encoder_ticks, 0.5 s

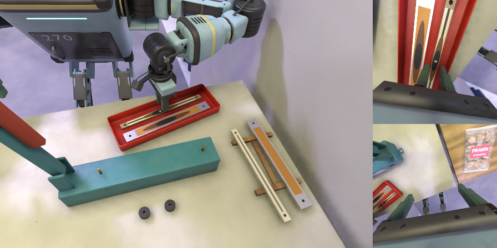R joints 149 31 -92 102 -65 96 -108, 464 -115 243, 0 0 -100, 0 -100 0, 110. L joints 121 76 -92 142 87 -88 1, 337 298 47, 0 0 -100, -91 -42 0, 26. Torso joints 337. Base. Camera 874 311 636, -60 8 -79, 8 100 4
3738,2398,1000,3209,1307,3145,822,110,3423,2910,998,3665,3041,1045,2063,26,337,0,0,2048

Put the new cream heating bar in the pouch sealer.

3738,2398,1000,3208,1307,3145,822,110,3552,2922,1048,3559,3186,939,2118,29,337,0,0,2048
